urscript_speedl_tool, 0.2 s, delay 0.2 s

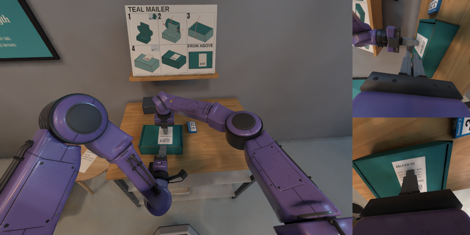R -58 572 462, 0 100 1, 100 0 0, 0. L -59 525 321, 1 18 98, 0 98 -18, 9. Base. Head -5 45. Camera 664, 0 71 70, 100 0 0

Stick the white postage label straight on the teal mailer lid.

speedl(in_tool([-0.080, 0.000, -0.016, 0.00, 0.00, 0.00]), a=5) # right
rq_move(254) # right
speedl(in_tool([0.000, 0.000, 0.000, 0.00, 0.00, 0.00]), a=5) # left
rq_move(230) # left
set_base([0.000, 0.000, 0.00])
set_head([0.00, 0.00])
